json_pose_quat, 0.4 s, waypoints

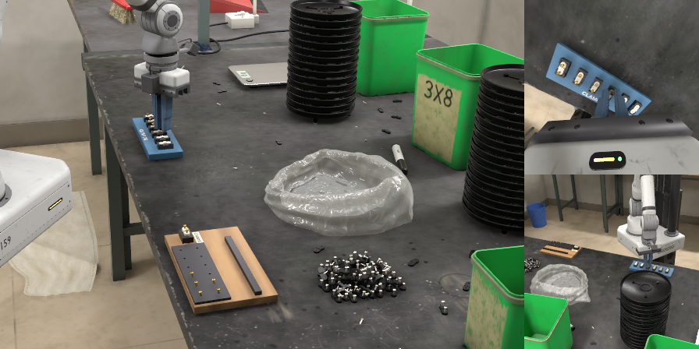R 272 375 804, 0 -1 -100, 96 -28 0, 10. Camera 919 -1003 1385, -27 87 -42, 95 31 3
{"arm": {"position": [0.272, 0.375, 0.804], "rotation": [0.003, 0.801, 0.599, -0.003], "gripper": 0.010}}

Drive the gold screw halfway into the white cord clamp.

{"arm": {"position": [0.272, 0.374, 0.805], "rotation": [0.000, 0.525, 0.851, -0.003]}}
